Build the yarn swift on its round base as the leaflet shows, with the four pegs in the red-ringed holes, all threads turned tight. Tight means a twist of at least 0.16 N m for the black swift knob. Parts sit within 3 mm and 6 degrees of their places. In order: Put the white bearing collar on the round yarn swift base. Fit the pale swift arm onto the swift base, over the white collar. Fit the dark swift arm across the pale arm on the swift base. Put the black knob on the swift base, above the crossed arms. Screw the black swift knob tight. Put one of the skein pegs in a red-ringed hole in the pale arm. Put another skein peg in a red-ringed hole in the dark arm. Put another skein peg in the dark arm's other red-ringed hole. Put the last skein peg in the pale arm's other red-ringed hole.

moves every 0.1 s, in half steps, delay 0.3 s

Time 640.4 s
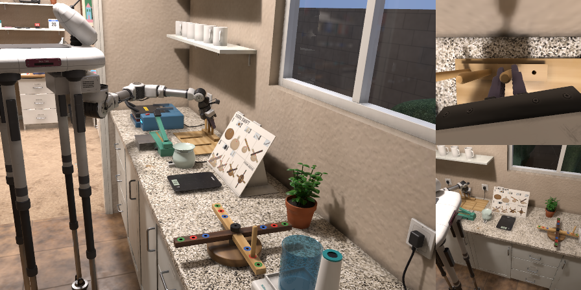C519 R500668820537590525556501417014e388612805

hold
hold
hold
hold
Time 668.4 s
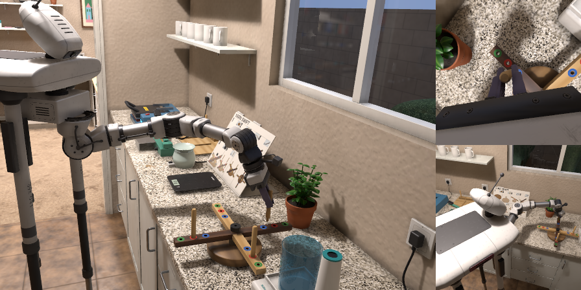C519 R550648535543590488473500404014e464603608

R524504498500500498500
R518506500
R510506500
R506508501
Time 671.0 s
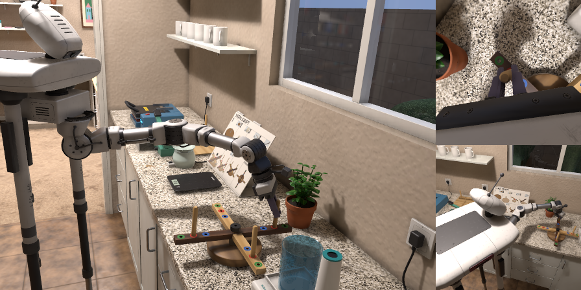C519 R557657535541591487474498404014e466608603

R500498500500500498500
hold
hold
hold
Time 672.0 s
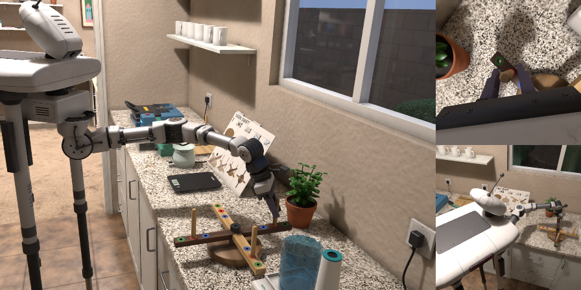C519 R557655535543589488474500404033e466607604

R462426530500494500500
R445438546500494500500
R434464559500494500500
R427488567500492502500
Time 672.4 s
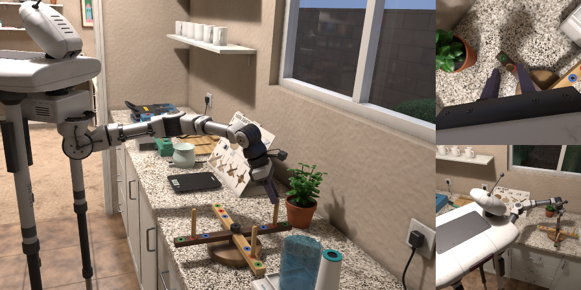C519 R552640538544589489477500403033e463599608

R424506570500490502500
R425512571500492502500
R423514572500492500500e450504584
R425516571500492500500
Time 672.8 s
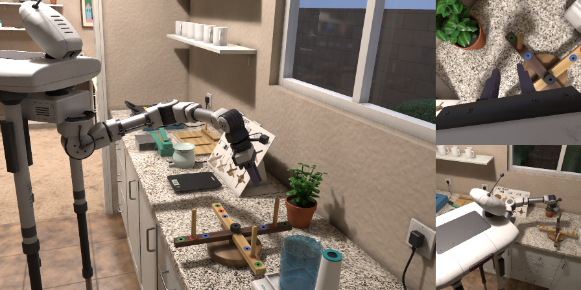C519 R536635552545589492482500402033e455594627

R427516567500492502500
R434514561500492502500
R450510547500494502500
R466506531
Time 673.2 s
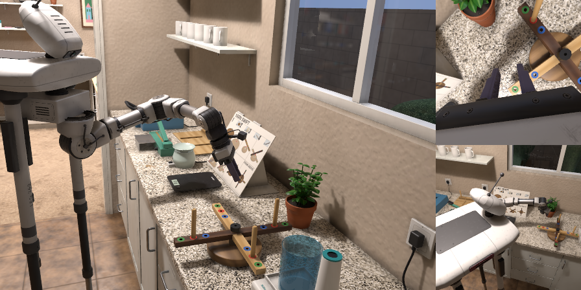C519 R520638567546589495488500401033e443594644

R483504514
hold
hold
hold
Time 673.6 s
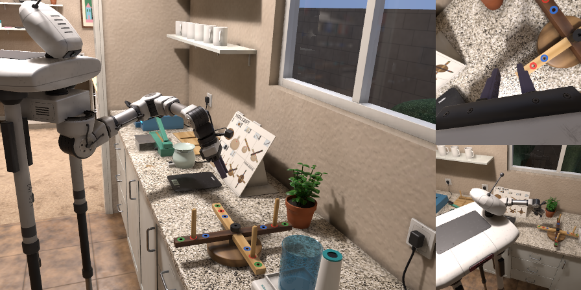C519 R512639574546589496491500400033e436594651

hold
hold
R500500502
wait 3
B500501501
B500504505
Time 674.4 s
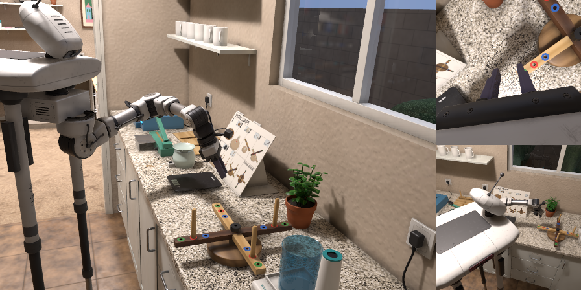C519 R512639575545589496491500400033e436594652

B500509512
B500514518
B500518523
B499521528
B499525534
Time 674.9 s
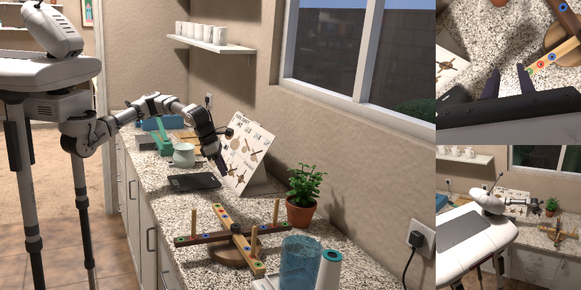C519 R514639584545589497494500400033e435594659

B499529539
B499533543
B498535546
B498537549
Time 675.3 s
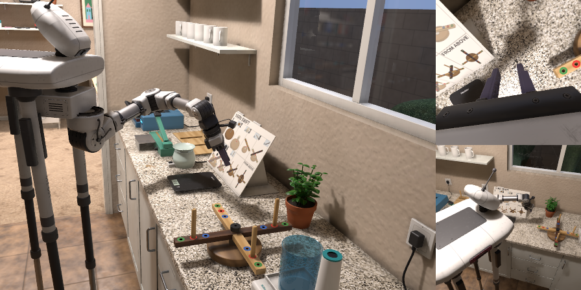C519 R517639614545589502504500400033e431594680

B498540553
B498542555
B498542556
B498543557
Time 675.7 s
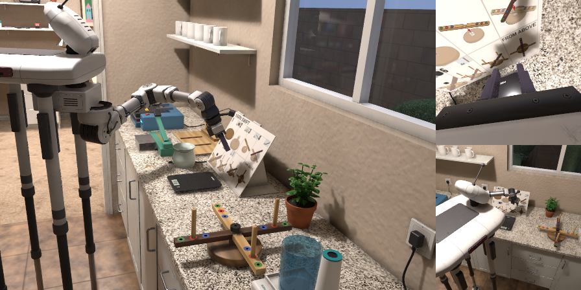C519 R515639659545589509519500402033e421595712

B498543558
B497543558
B497542556
B498541555
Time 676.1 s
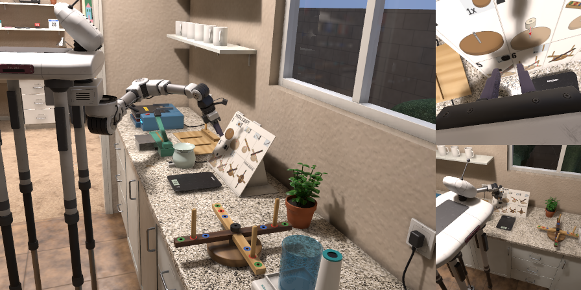C519 R506639711542589516535500406033e403595747

B499540553
B499538550
B498535546
B498532542
